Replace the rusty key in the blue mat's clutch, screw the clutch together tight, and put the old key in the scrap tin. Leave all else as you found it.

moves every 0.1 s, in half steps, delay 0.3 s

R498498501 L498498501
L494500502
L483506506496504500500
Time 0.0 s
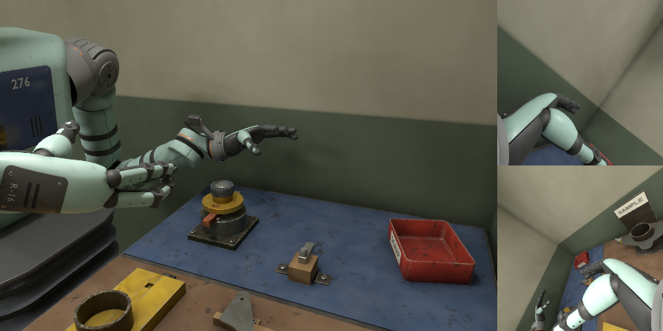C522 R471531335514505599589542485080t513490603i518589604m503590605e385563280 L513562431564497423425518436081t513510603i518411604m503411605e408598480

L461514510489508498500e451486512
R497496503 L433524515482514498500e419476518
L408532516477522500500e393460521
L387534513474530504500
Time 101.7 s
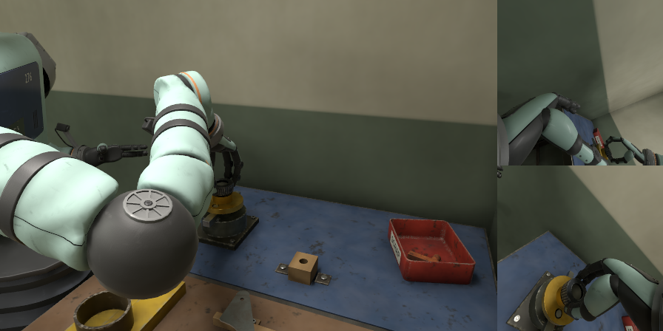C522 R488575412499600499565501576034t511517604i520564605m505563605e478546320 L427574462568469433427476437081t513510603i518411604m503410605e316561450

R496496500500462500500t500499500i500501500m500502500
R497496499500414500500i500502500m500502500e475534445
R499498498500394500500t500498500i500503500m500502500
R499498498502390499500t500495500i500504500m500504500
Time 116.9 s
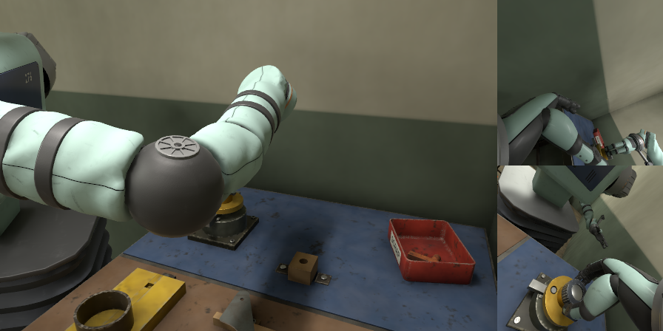C522 R488576412500600500420499561038t513514605i520565606m506565606e483539331 L428574462568469434427475437081t513510603i518411604m503410605e316561450

R499498496500606500500t503521495i499492498m500491497
R497496499500612500500t504521495i499491498m499490497e482492434
R497496499502612499500t504519495
R496496500502610499500
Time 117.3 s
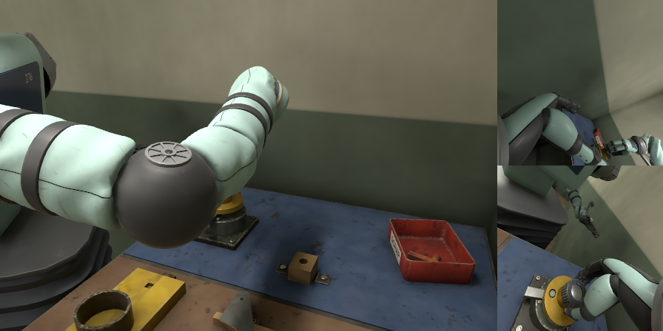C522 R488576412500600499448501585035t511516604i520564605m506564605e482539326 L427574462568469433427476437081t513510603i518411604m503410605e316561450

R496496500502612499500e502486499
R496496500502612499500
R496496501502612499500
R498496501502604499500t502513497i499492499m500492498
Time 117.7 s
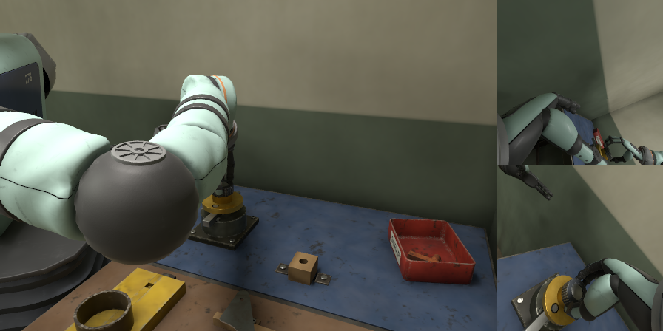C522 R488576412500600499528501596034t512517604i520564605m505564605e480535316 L427574462568469433427476437081t513510603i518411604m503410605e316561450

R498494501501568497500t501505500i500498500m500497500
R498496501499520498500t499500500i500501500m500501500
R497496499500462500500t500499500i500502500m500502500
R497496499500416500500t500499500i500503500m500502500
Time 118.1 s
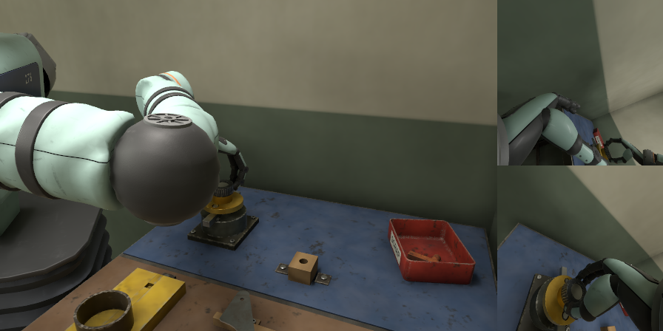C522 R488576412500600500587500549035t512516604i520564605m505563605e483532325 L427574462568469433427476437081t513510603i518411604m503410605e316561450

R497498499500394500500t500499500i500503500m500502500
R499496498502388499500t500497500i500503500m500503500
R500496500503388501500i500501500m500503500
R499496503503390501500
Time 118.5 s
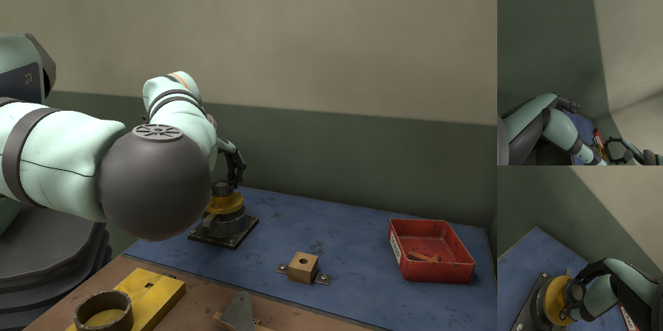C522 R487576412500600499564501577040t512514604i520567605m505566605e482533322 L427574462568469433427476437081t513510603i518411604m503410605e316561451

R499496503503392501500t500498500m501500500e508520531
R498496501502390499500t501503500i500497500m501497500
R497496499500388500500t501505500i500495500m501495500
R498496501500396500500i500495500m500495500
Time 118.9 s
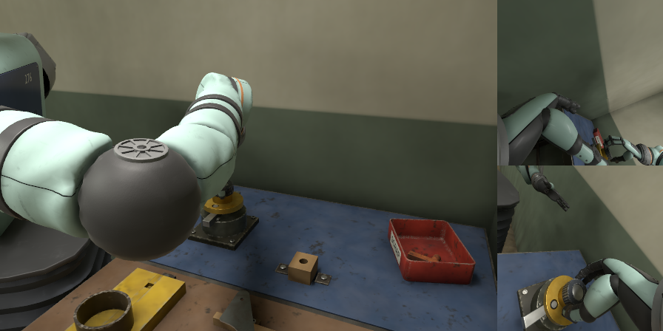C522 R488576412500600499486501599044t512512604i520568605m505569605e480535317 L427574462568469433427476437081t513510603i518411604m503410605e316561451

R496496501500434500500t500504500i500495500m500495500
R496496501500472500500i500499500m500499500
Rt500513498i499496500m500497499
Rt500517496i499494499m500495498
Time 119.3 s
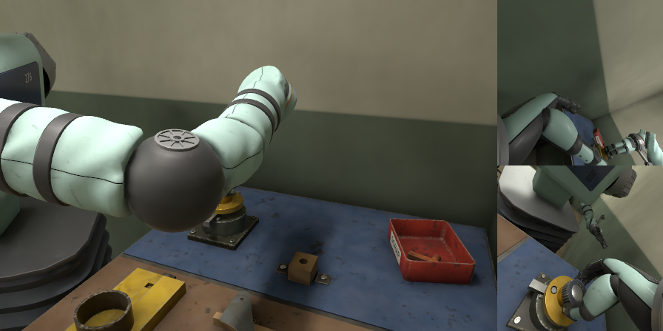C522 R488576412500600501421499561038t513514605i520564605m506565605e484537331 L428574462568469433427475437081t513510603i518411604m503410605e316561450

R497498499t500517496
Rt501518496i500492499m500493498
R496496500499506498500t501521495i499491498m500492498
R496496500499542498500
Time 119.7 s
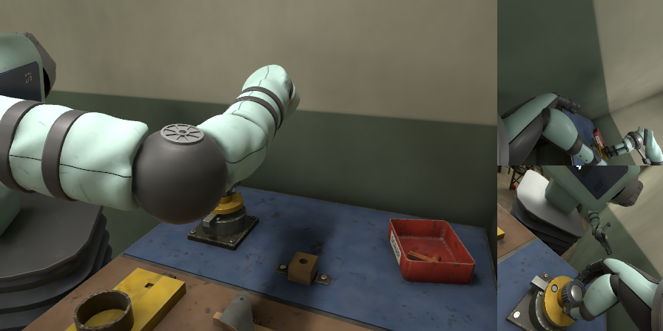C522 R488576412499600501417499555035t513515604i520563605m505564605e484537334 L428574462568469433427476437081t513510603i518411604m503410605e316561450

R497498499500582500500
R497498499500598500500t501518496i499493499m499494499
R497498499500600500500t502519496
R498498501500600500500i499492499m500492498e486482452
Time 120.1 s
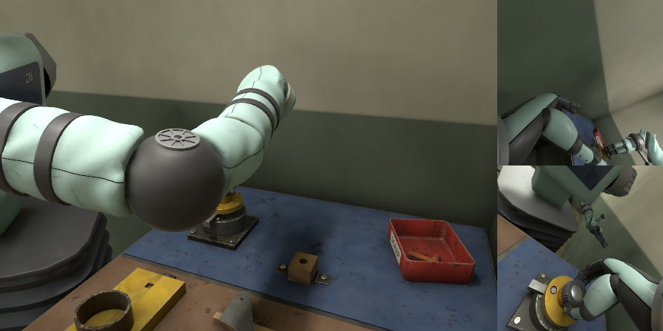C522 R488576412500600500431500572035t512516604i520563605m506563605e484537330 L428574462568469433427475437081t513510603i518411604m503410605e316561450

R498498501500600500500
R498498501500602500500t503518496m500492498
R498496501500602500500t503517496e506492511
R498496501500600500500m500493498
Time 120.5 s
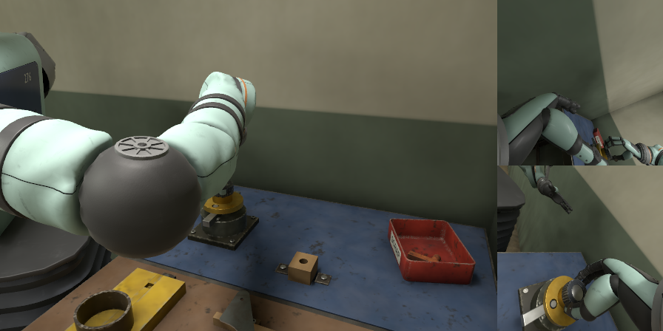C522 R487576412500600499500501600035t511516604i520564605m505564605e480534318 L427574462568469433427476437081t513510603i518411604m503410605e316561450

R500498500499602498500t503516496
R499496498499602498500m500493498
R497496499499594498500t501512498i499494499m500495499
R500496500499562498500t500504500i500498500m500498500
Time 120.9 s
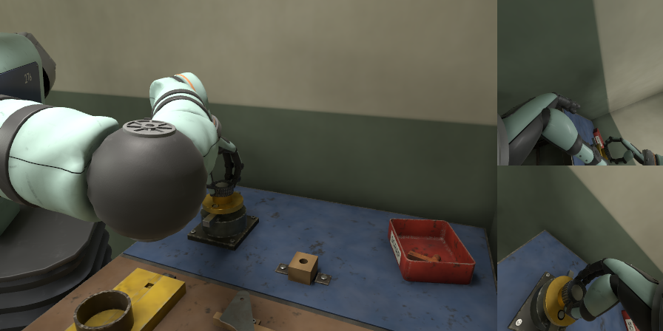C522 R487576412499600500569501572035t512516604i520564605m505564605e481532319 L427574462568469433427476437081t513510603i518411604m503410605e316561451

R500496500497520499500t499499500i500501500m500501500
R499498498498466501500t500499500
R499498496498420501500t500499500i500502500m500502500
R499498496500402500500t500498500i500503500m500502500
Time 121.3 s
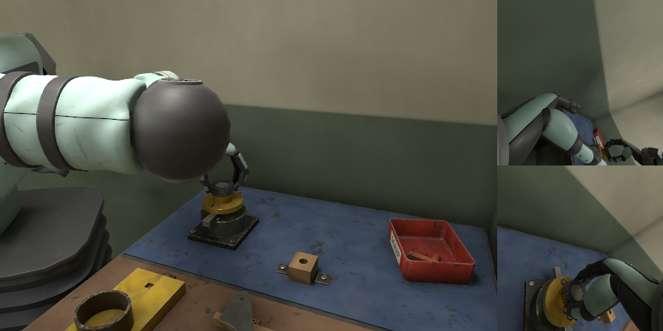C522 R487576412500600501597500525036t512515605i520564605m506564605e486526333 L427574462568469434427475437081t513510603i518411604m503410605e316561450

R497498497502398499500t500496500i500504500m500504500
R497496499502398499500t500497500i500503500m500503500
R500496500500398500500t500497500i500501500m500501500
R501496502500398500500
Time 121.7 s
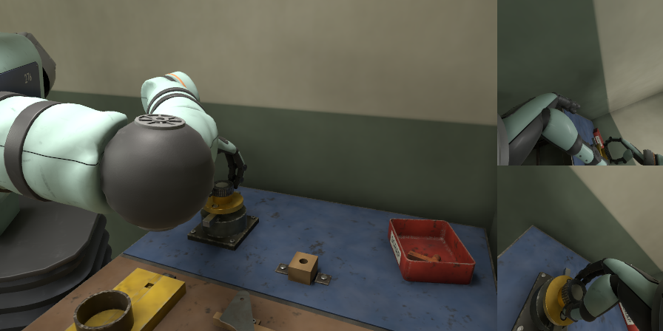C522 R487576412500600499568501573041t512513605i520567605m506567605e483531323 L427574462568469433427476437081t513510603i518411604m503410605e316561451

R501496502503398501500t501499500
R500496500503400501500e509524535
R498496501501398502500t501503500i500497500m500497500
R496496501500398500500t500505500i500495500m500495500
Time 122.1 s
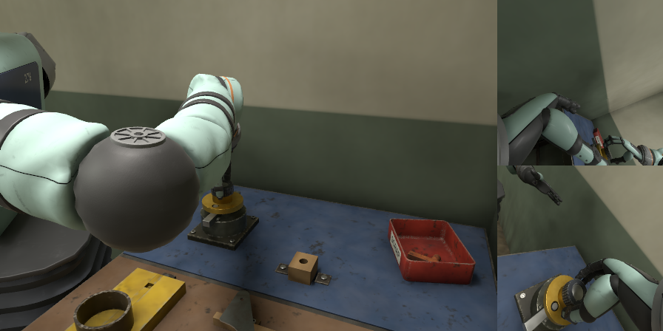C522 R488576412501600499498501600046t512510605i520569605m506569605e480532316 L427574462568469433427476437081t513510603i518411604m503410605e316561451

R496496501502406499500t500505500i500495500
R496496501500438500500t500505500i500495500m500495500
R497496499500482500500t500500499i500499500m499500500
R497498497499540498500t500508498i500496499m500497499
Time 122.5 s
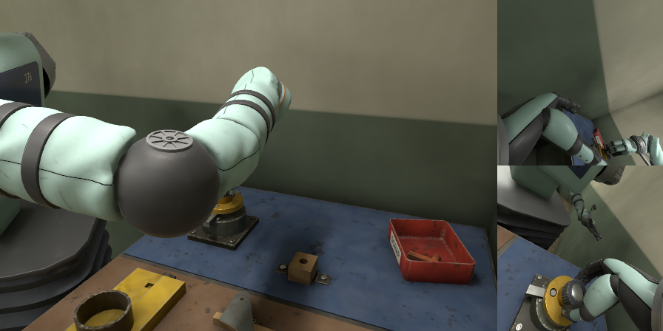C522 R488576412500600500429500571040t513513605i520565605m506565605e483536327 L428574462568469433427476437081t513510603i518411604m503410605e316561450

R499498496497586499500t500517497i499493499m500494498
R499498496500606500500t502522495i499490498m500490497
R497496499502610499500
R497496499500612500500t504521495i499488498m500489497
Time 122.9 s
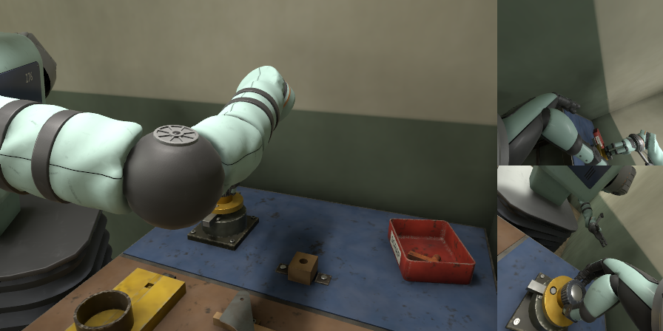C522 R488576412500600500433500574036t512514604i520563605m505563605e484536330 L427574462568469433427475437081t513510603i518411604m503410605e316561450

R497496499500610500500e495474474
R496496500502610499500
R496496500502612499500t504519496
R496496501502612499500t505517497i498489498m499490498
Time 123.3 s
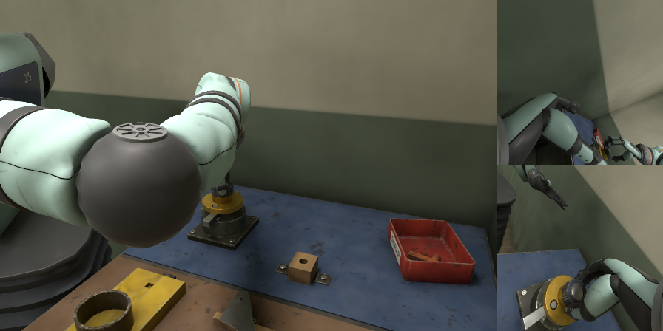C522 R488576412500600499508501600034t511517604i521564605m506564605e480532317 L427574462568469433427476437081t513510603i518411604m503410605e316561450

R498496501501604497500t504512498i498492499m499493499
R498496501501568497500t501504500i499497500m500498500
R498496501499520498500t498500500i500501500m501501500
R497498499500462500500t499500500i501502500m501502500
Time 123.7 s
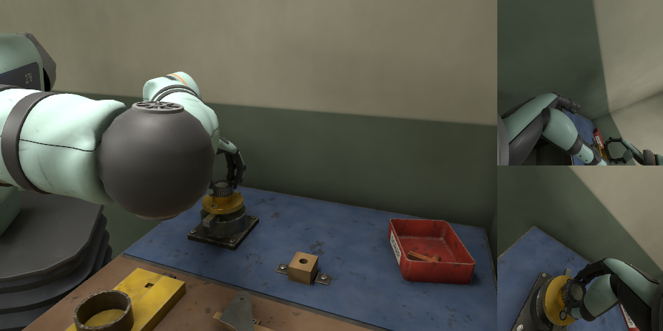C522 R488576412499600500579501561034t512516604i521563605m505563605e483528322 L428574462568469433427476437081t513510603i518411604m503410605e316561450

R497498497500414500500t499499500i501502500m500503500
R497498497500394500500i500502500m500503500
R497498499502390499500t500495500i500504500m500504500
R500496500502390499500i499503500m500504500
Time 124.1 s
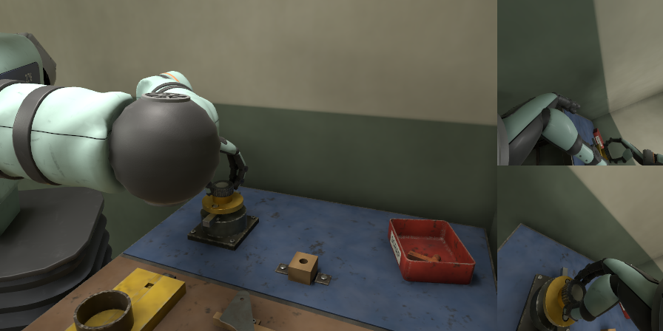C522 R487576412499600499578501563038t512514605i521565606m506566605e484528325 L427574462568469433427475437081t513510603i518411604m503410605e316561450

R501494502502390499500t501497500e500516506
R501496502501390502500t501499500m500499500
R498498501501390502500t501504500i500497500m500497500
R496496501503388501500t501505500i500495500m500495500
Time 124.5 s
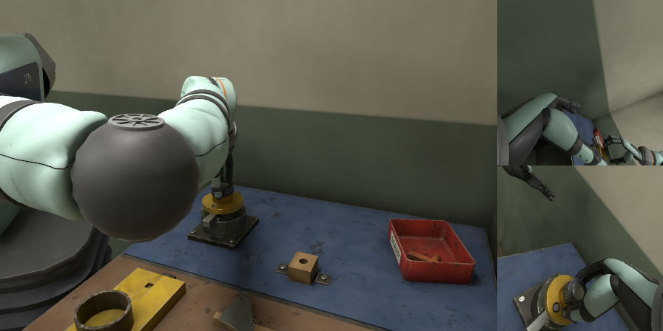C522 R488576411501600499506501600046t511511605i521569606m506570605e480529316 L427574462568469433427476437081t513510603i518411604m503410605e316561451

R496494501502396499500m500495500
R496496501500434500500t500504500i500494500m500495500
R498496501497480499500t500501500i500499500m500499500
R497498499497538499500t500507499i499497499m500498499
